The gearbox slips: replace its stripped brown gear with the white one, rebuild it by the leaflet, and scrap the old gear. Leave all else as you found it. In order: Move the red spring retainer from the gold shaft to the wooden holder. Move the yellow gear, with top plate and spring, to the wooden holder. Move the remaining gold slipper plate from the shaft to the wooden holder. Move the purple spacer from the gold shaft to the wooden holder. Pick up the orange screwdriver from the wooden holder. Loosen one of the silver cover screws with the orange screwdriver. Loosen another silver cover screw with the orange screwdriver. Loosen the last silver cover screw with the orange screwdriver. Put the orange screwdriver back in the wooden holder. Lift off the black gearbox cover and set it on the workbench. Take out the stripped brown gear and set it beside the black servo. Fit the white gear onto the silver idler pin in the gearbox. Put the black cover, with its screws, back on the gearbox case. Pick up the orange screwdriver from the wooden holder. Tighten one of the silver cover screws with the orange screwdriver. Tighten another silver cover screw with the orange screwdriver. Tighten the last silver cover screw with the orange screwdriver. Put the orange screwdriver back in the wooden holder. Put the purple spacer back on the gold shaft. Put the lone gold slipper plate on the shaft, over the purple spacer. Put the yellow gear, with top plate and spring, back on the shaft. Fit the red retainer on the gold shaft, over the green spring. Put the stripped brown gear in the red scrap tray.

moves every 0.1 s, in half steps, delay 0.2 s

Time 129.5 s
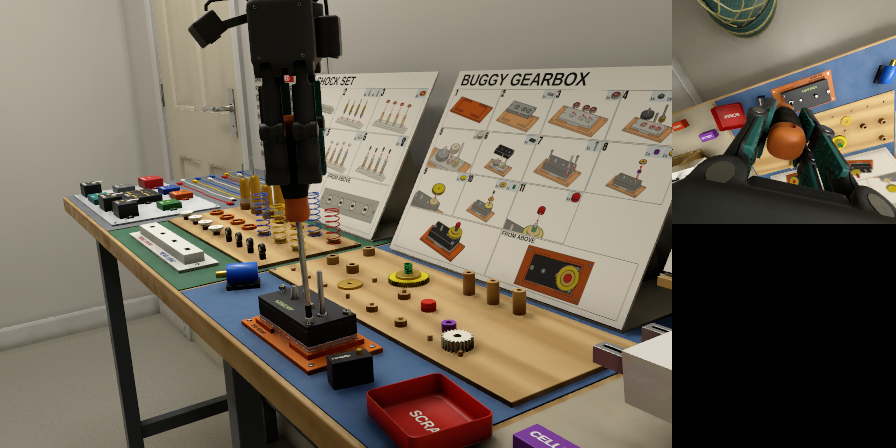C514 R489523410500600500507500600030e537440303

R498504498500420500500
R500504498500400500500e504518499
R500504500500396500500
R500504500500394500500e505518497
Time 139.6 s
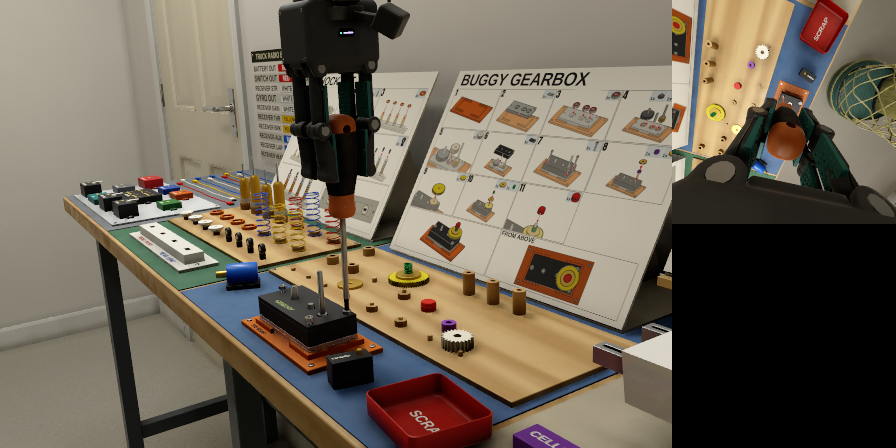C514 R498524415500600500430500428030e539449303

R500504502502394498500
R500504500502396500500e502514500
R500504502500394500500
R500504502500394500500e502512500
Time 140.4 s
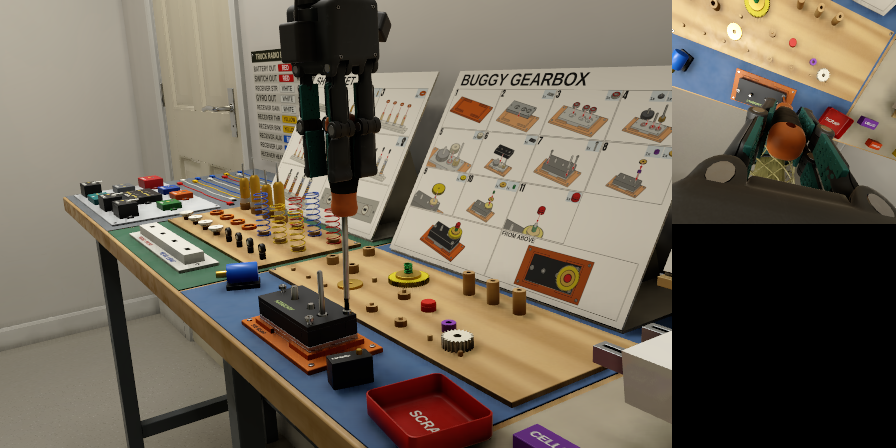C514 R499524416500600500564500423030e540453304

R498504502500434500500e500508502
R500498500500462500500
R500490498
R500486500500524500500
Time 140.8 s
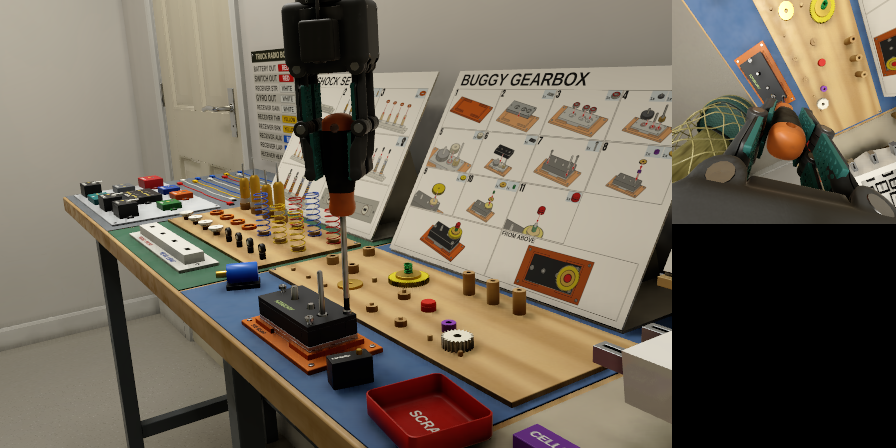C514 R499524416500600500598500481030e540454303

R498490500500566500500e498492502
R498496500500594500500e500498500
R500500498500604500500
R502500498500604500500e498490500
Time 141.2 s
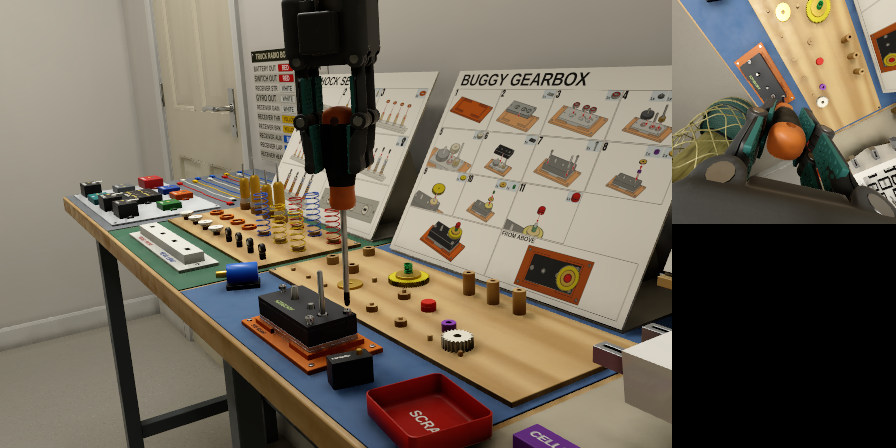C514 R499522416500600500592500461030e540453303

R500498500500604500500
R498500500500604500500e498490500
R498498498500604500500e500494498
R498498498500604500500
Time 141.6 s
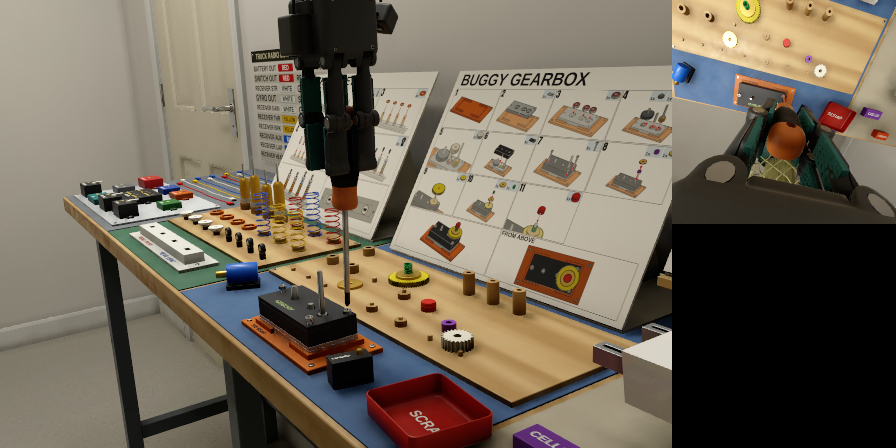C514 R499522416500600500530500405030e539450303

R500498498500602500500e498488500
R498498500500604500500
R498500500500604502500e498492500
R496500501500604502500
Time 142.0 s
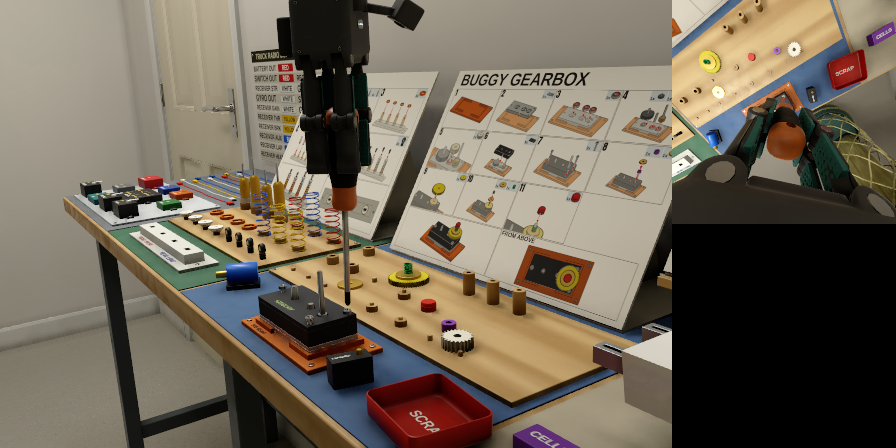C514 R499522415500600500463500407030e539449303

R498500498500604500500e498492500
R498498500500604500500
R498500500500604500500e496488503
R498498500500604500500e496488503
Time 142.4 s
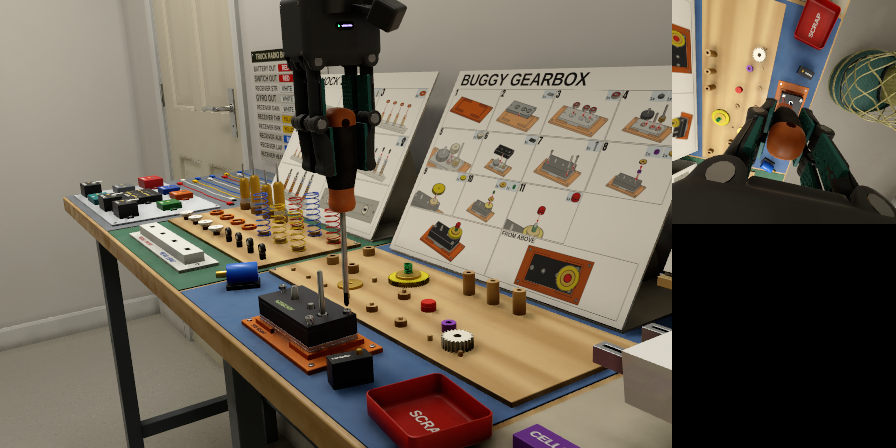C514 R498523415500600500405500469030e538445303

R498500500500604502500e496488503
R498498500500604502500e496488503
R498498500498606500500
R498498502498604500500e495484505
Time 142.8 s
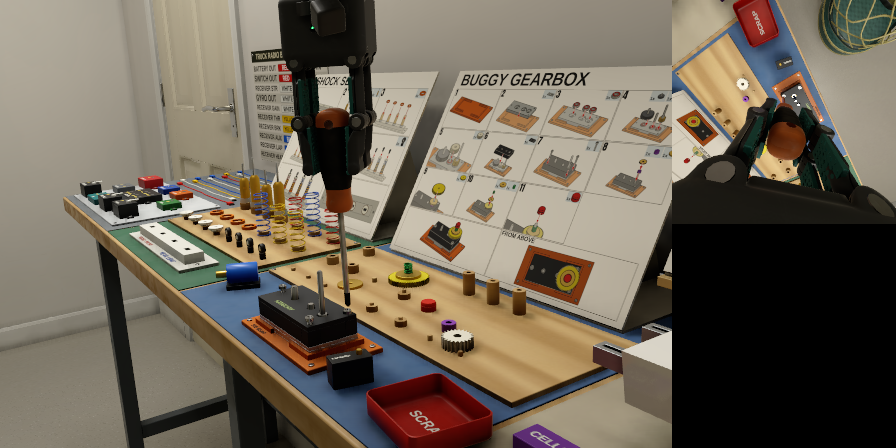C514 R498523415500600500411500545030e538443304

R498498502500602500500e496488503
R498500502500604500500e496488503
R500498502500592500500
R500500500500576500500e496488501
